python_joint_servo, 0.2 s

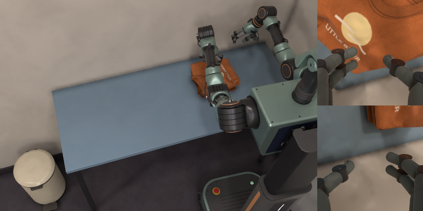R joints 53 -8 55 15 -95 -83, 698 -84 188, 19 35 -92, -6 94 35, 49, tips 0 -34 146, 12 33 147, -12 33 147. L joints 43 -10 68 8 -109 -114, 614 92 147, -1 -26 -96, 55 80 -22, 40, tips 0 29 146, 12 -28 146, -12 -28 146. Torso joints 751. Base. Camera -533 661 1616, 53 -13 -84, -22 -97 1
right.servo_j([0.927, -0.136, 0.963, 0.255, -1.652, -1.449])
right.gripper.move(0.049)
right.move_thumb(0.000, -0.034, 0.146)
right.move_index(0.012, 0.033, 0.147)
right.move_middle(-0.012, 0.033, 0.147)
left.servo_j([0.750, -0.180, 1.184, 0.140, -1.908, -1.990])
left.gripper.move(0.040)
left.move_thumb(0.000, 0.029, 0.146)
left.move_index(0.012, -0.028, 0.146)
left.move_middle(-0.012, -0.028, 0.146)
torso.move(0.751)
base.move(0.000, 0.000, 0.000)

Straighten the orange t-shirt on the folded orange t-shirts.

right.servo_j([0.928, -0.136, 0.962, 0.255, -1.651, -1.449])
right.gripper.move(0.050)
left.servo_j([0.761, -0.173, 1.166, 0.102, -1.908, -2.120])
left.gripper.move(0.039)
left.move_index(0.012, -0.028, 0.147)
left.move_middle(-0.012, -0.028, 0.147)
